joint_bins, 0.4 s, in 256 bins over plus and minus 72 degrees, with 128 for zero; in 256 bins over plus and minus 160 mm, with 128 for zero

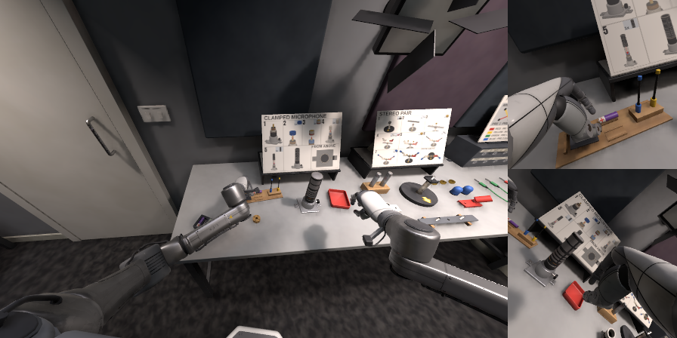R joints 12 73 -47 128 -15 -48 76, 563 -329 182, 48 -8 -88, 86 23 45, 7, tips 16 34 135, 17 66 135, 6 47 81, -11 44 72. L joints 28 20 -44 88 -7 -56 84, 716 82 54, 29 -33 -90, -93 -30 -19, 11, tips 15 -31 134, 16 -70 136, 7 -47 80, -11 -44 71. Torso joints 801. Base. Camera 139 7 708, 75 8 -66, 11 -99 0

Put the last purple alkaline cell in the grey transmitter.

128 128 128 128 128 128 128 18 128 128 128 128 128 128 128 128 128 128 128 128 133 123 126 116 127 133 131 27 128 128 128 128 128 128 128 128 128 128 128 128 128 128 128 128
